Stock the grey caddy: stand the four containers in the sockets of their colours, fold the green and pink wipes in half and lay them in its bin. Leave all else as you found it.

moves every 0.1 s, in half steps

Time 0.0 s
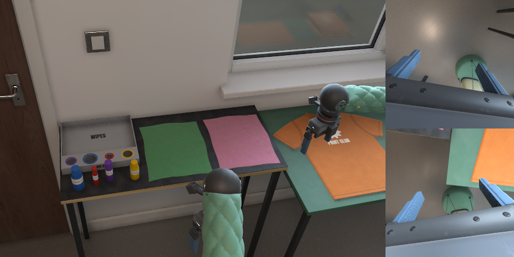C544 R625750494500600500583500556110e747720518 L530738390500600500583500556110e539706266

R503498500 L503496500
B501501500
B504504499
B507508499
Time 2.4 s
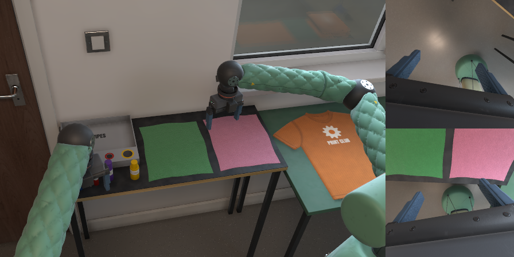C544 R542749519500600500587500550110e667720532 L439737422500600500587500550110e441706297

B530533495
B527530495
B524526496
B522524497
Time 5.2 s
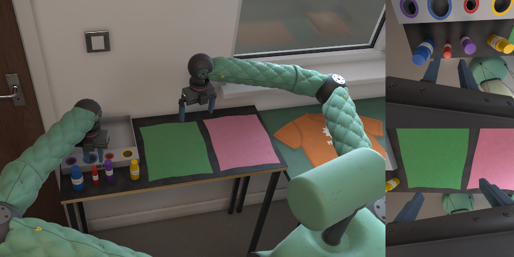C544 R520749526500600500588500548110e643720538 L432770484500600500600500498035e412692360

L503496500
hold
hold
hold
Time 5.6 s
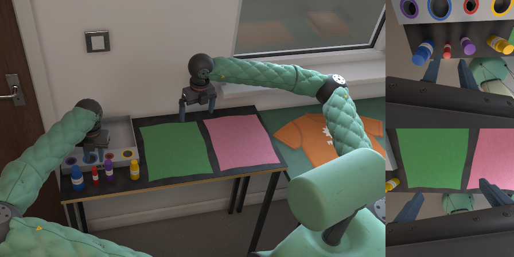C544 R520750527500600500588500548110e644720538 L433770484500600500600500498035e412692361

L502494497
L502492497
L504492498
hold
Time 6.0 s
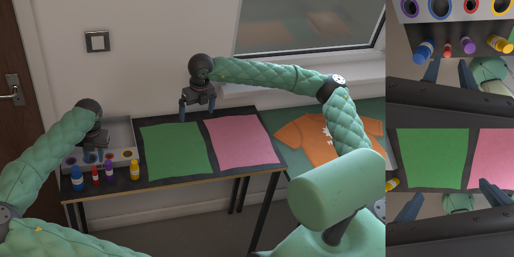C544 R520749526500600500588500548110e643720538 L433769484500600500600500498035e412692360

hold
hold
L496516495
L493534492
L496548492
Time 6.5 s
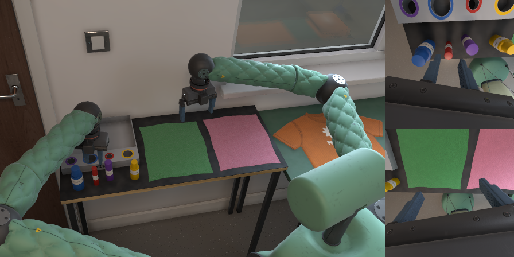C544 R520749526500600500588500548110e643720538 L432772483500600500600500498035e411694360

L501550496
L502548497e490546517
L501538498
L501522498
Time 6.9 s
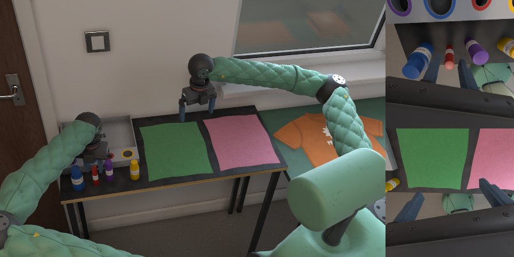C544 R520750526500600500588500548110e643720538 L431784483500600500600500498035e409701360

hold
hold
L504496498500500500476
hold
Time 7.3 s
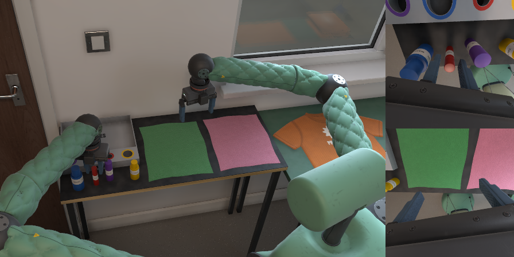C544 R520749526500600500588500548110e643720538 L431784483500600500600500498031e409701361

hold
hold
L503490500
L502460501
